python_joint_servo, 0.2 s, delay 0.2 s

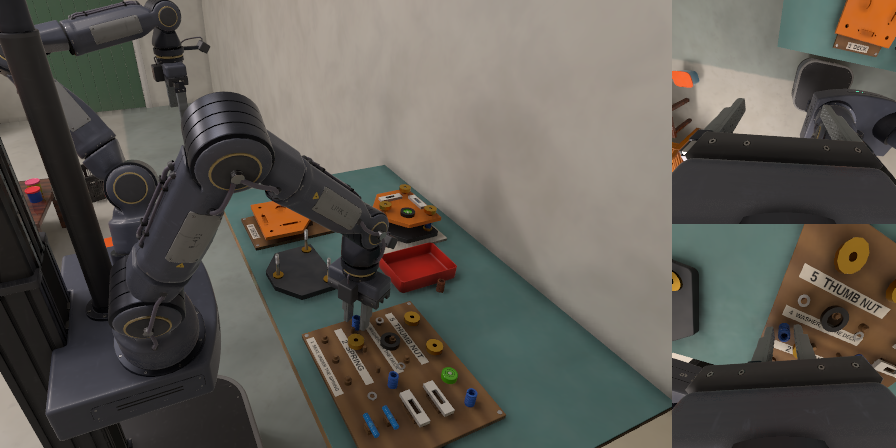R joints 7 23 5 111 -30 48 -11, 417 -250 26, 0 1 -100, 48 -88 0, 28. L joints -3 -28 -12 104 -26 99 -7, 203 381 276, 0 0 -100, 10 -100 0, 110. Torso joints 430. Base. Camera 107 -821 663, 35 77 -54, 91 -40 2
right.servo_j([0.128, 0.407, 0.087, 1.943, -0.517, 0.841, -0.193])
right.gripper.move(0.028)
left.servo_j([-0.055, -0.489, -0.210, 1.819, -0.455, 1.732, -0.125])
left.gripper.move(0.110)
torso.move(0.430)
base.move(0.000, 0.000, 0.000)

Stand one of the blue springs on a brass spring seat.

right.servo_j([0.126, 0.409, 0.087, 1.942, -0.517, 0.842, -0.191])
right.gripper.move(0.013)
